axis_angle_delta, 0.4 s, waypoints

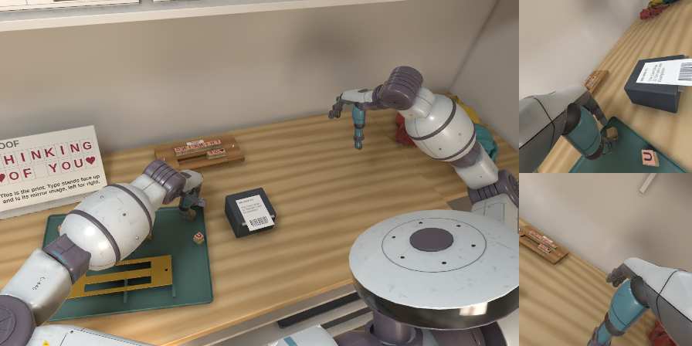R 720 -282 246, 0 0 -100, 100 0 0, 119, tips 21 -14 152, 30 130 154, 6 130 155. L 713 204 60, 0 0 -100, -79 61 0, 15, tips 21 -33 153, 23 -83 155, 8 -54 93. Base. Camera -13 418 1018, 60 -35 -72, -39 -91 12

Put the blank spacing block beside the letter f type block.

right position: 0.0 0.0 0.0; index: 0.0 0.0 0.0; middle: 0.0 0.0 0.0
left position: 0.2 -0.4 -2.2; rotation: 0.02 -0.03 1.00 0.5; gripper: 1.5; thumb: 0.0 0.0 0.0; index: 0.0 0.0 0.0; middle: 0.0 0.0 0.0
base: 0.0 0.0 0.0
